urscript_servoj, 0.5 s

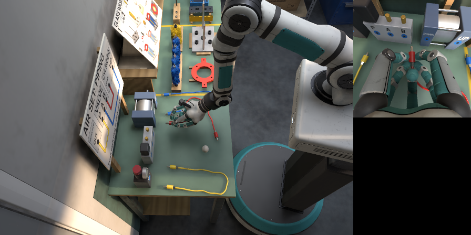R joints 0 62 121 -22 -52 143, 589 81 91, 70 31 -64, -24 -75 -62, 22, tips 0 -25 146, 23 -8 147, 7 9 150, 13 -17 94, -11 -4 150. Torso joints 859. Base. Camera 354 636 1150, 20 -47 -86, -96 -29 -6
servoj([-0.0081, 1.0774, 2.1062, -0.3916, -0.9142, 2.4944])
rq_move(219)
set_thumb([0.000, -0.025, 0.146])
set_index([0.023, -0.008, 0.147])
set_middle([0.007, 0.009, 0.150])
set_ring([0.013, -0.017, 0.094])
set_little([-0.011, -0.004, 0.150])
set_torso([0.859])
set_base([0.000, 0.000, 0.0000])

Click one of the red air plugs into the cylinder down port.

servoj([-0.0203, 1.1537, 1.9657, -0.2424, -0.8536, 2.5158])
rq_move(243)
set_middle([0.000, 0.004, 0.146])
set_little([-0.003, 0.000, 0.145])
